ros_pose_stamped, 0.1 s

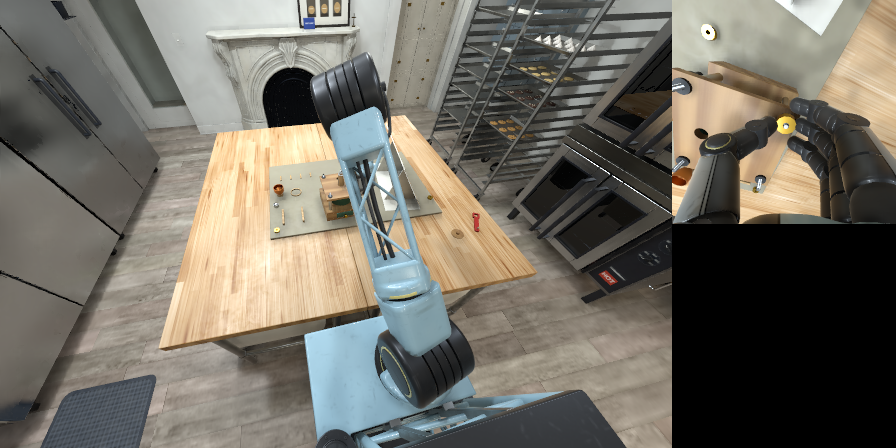R 774 -98 1087, 0 0 -100, -95 -32 0, 22, tips 0 -21 175, 30 16 176, 0 24 179, -30 17 177. Base. Camera 15 186 1791, 62 -14 -77, -22 -98 0
pose: {position: {x: 0.7744, y: -0.0982, z: 1.0875}, orientation: {x: -0.811, y: 0.584, z: 0.000, w: 0.003}}
gripper: {position: 0.0215}
thumb: {thumb_x: 0.0000, thumb_y: -0.0208, thumb_z: 0.1751}
index: {index_x: 0.0303, index_y: 0.0158, index_z: 0.1765}
middle: {middle_x: 0.0000, middle_y: 0.0240, middle_z: 0.1792}
ring: {ring_x: -0.0303, ring_y: 0.0165, ring_z: 0.1768}
base: {forward: 0.0000, left: 0.0000, turn_left: 0.000}

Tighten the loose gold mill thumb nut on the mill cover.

pose: {position: {x: 0.7736, y: -0.0968, z: 1.0865}, orientation: {x: -0.814, y: 0.581, z: 0.001, w: 0.003}}
gripper: {position: 0.0073}
thumb: {thumb_x: 0.0000, thumb_y: -0.0201, thumb_z: 0.1751}
index: {index_x: 0.0303, index_y: 0.0170, index_z: 0.1775}
middle: {middle_x: 0.0000, middle_y: 0.0190, middle_z: 0.1782}
ring: {ring_x: -0.0303, ring_y: 0.0176, ring_z: 0.1778}
